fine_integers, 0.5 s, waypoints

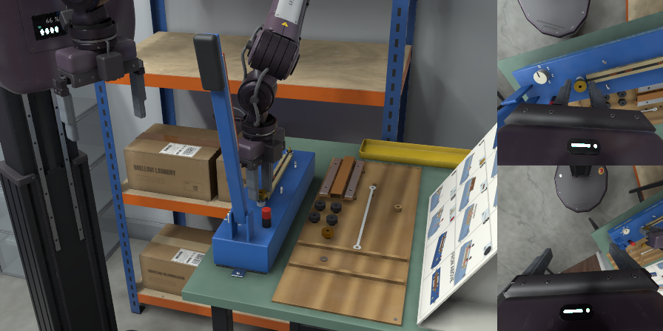R 267 -33 325, 0 0 -100, 0 100 0, 110. L 309 256 94, 0 0 -100, -14 99 0, 33. Base. Camera 1037 -448 676, -65 60 -46, 69 72 -3
26716,-3272,32482,-1,-31395,41,11000,30861,25647,9433,2237,-31313,-40,3337,0,0,0

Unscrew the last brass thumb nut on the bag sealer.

26757,-3226,32464,-2,-31401,32,11000,30941,25606,9435,-14393,-27890,10,3337,1,-7,0
